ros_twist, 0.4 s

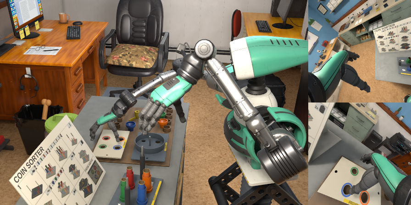R 602 -261 67, 2 10 -99, 97 -23 0, 96, tips 15 -12 123, 21 106 124, 4 106 125, -12 106 122, -28 103 103. L 425 331 480, 0 -1 -100, -96 -26 0, 96, tips 15 12 123, 21 -106 124, 4 -106 125, -13 -107 122, -28 -104 102. Base. Camera 548 1185 977, -10 -89 -45, -99 11 1

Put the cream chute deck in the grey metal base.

right_twist: {linear: {x: 0.002, y: 0.002, z: -0.018}, angular: {x: 0.00, y: 0.00, z: 0.00}}
right_gripper: {position: 0.096}
right_thumb: {thumb_x: 0.000, thumb_y: -0.002, thumb_z: 0.000}
right_index: {index_x: 0.000, index_y: 0.000, index_z: 0.000}
right_middle: {middle_x: 0.000, middle_y: 0.003, middle_z: 0.000}
right_ring: {ring_x: 0.000, ring_y: 0.000, ring_z: 0.000}
right_little: {little_x: 0.000, little_y: 0.000, little_z: 0.000}
left_twist: {linear: {x: 0.000, y: 0.000, z: 0.000}, angular: {x: 0.00, y: 0.00, z: 0.00}}
left_gripper: {position: 0.096}
left_thumb: {thumb_x: 0.000, thumb_y: 0.000, thumb_z: 0.000}
left_index: {index_x: 0.000, index_y: 0.000, index_z: 0.000}
left_middle: {middle_x: 0.000, middle_y: 0.000, middle_z: 0.000}
left_ring: {ring_x: 0.000, ring_y: 0.000, ring_z: 0.000}
left_little: {little_x: 0.000, little_y: 0.000, little_z: 0.000}
cmd_vel: {linear: {x: 0.000, y: 0.000}, angular: {z: 0.000}}
